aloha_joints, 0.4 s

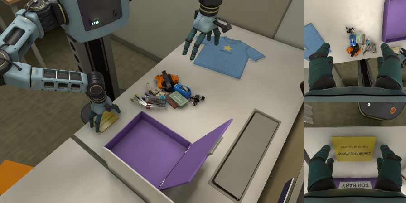R joints 86 58 -114 121 -106 68 145, 375 -210 774, 0 1 -100, -19 98 1, 112, tips 18 -65 131, 19 65 131, -19 65 131, -19 -65 131. L joints 128 22 -124 69 -51 89 -54, 548 154 1080, 0 0 -100, 0 -100 0, 112, tips 19 66 131, 19 -66 131, -19 -66 131, -19 66 131. Torso joints 651. Base. Camera 944 -410 1563, -49 41 -77, 64 77 0
[2.240, 0.380, -2.156, 1.204, -0.896, 1.552, -0.939, 1.00, 0.019, 0.066, 0.131, 0.019, -0.066, 0.131, -0.019, -0.066, 0.131, -0.019, 0.066, 0.131, 1.510, 1.015, -1.991, 2.106, -1.851, 1.182, 2.528, 1.00, 0.018, -0.065, 0.131, 0.019, 0.065, 0.131, -0.019, 0.065, 0.131, -0.019, -0.065, 0.131, 0.651, 0.000, 0.000, 0.000]

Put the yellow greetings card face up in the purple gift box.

[2.240, 0.380, -2.156, 1.204, -0.896, 1.552, -0.939, 1.00, 0.019, 0.066, 0.131, 0.019, -0.066, 0.131, -0.019, -0.066, 0.131, -0.019, 0.066, 0.131, 1.494, 0.993, -1.995, 2.080, -1.864, 1.176, 2.540, 1.00, 0.018, -0.065, 0.131, 0.019, 0.065, 0.131, -0.019, 0.065, 0.131, -0.019, -0.064, 0.131, 0.651, 0.000, 0.000, 0.000]
